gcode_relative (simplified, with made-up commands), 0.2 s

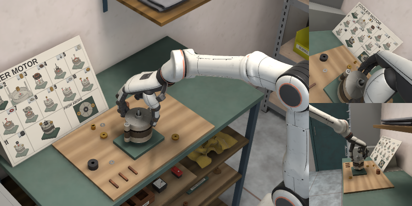R 646 -11 137, 2 1 -100, 98 20 2, 85, tips 21 13 177, 33 120 178, 9 119 178, -15 60 79, -31 59 72. Camera -165 944 1325, 46 -59 -67, -78 -63 2

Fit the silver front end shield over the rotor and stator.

G91 G1 X-0.2 Y-0.7 Z-5.1 A0.0 B0.0 C0.0 S70.7
